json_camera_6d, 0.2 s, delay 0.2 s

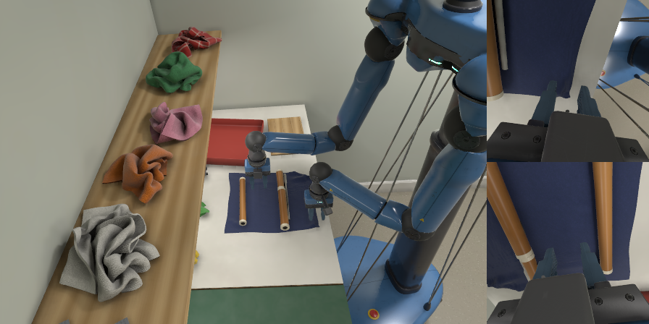R 62 90 1407, 8 73 68, -100 6 6, 38. L 273 200 1314, 8 73 68, 100 -5 -7, 34. Base. Camera 1855, -8 -73 -68
{"right": {"position": [0.062, 0.090, 1.407], "rotation": [-0.005, 0.682, -0.732, -0.997, 0.056, 0.059], "gripper": 0.038}, "left": {"position": [0.273, 0.200, 1.314], "rotation": [0.011, -0.684, 0.729, 0.996, -0.053, -0.065], "gripper": 0.034}, "base": [0.000, 0.000, 0.000]}

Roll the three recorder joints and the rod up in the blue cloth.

{"right": {"position": [0.018, 0.109, 1.399], "rotation": [0.003, 0.681, -0.732, -0.997, 0.062, 0.053], "gripper": 0.038}, "left": {"position": [0.273, 0.200, 1.314], "rotation": [0.011, -0.684, 0.729, 0.996, -0.053, -0.065], "gripper": 0.034}, "base": [0.000, 0.000, 0.000]}
